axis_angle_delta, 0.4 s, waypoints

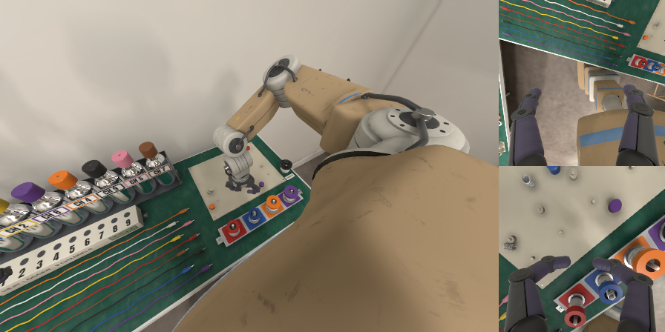R 313 -310 70, 7 -14 -99, -87 -49 1, 30, tips 0 -24 130, 0 23 130. L 295 183 448, 0 0 -100, 0 -100 0, 126, tips 0 75 146, 0 -74 147. Base. Head -49 51. Camera 68 -59 664, 41 -48 -77, -76 -65 0

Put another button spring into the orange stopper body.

right position: 13.1 -5.4 -1.5; rotation: -0.49 -0.31 -0.82 6.1; gripper: 3.1; thumb: 0.0 0.0 0.0; index: 0.0 0.1 0.0
left position: 0.0 0.0 0.0
head: 0.1 0.0
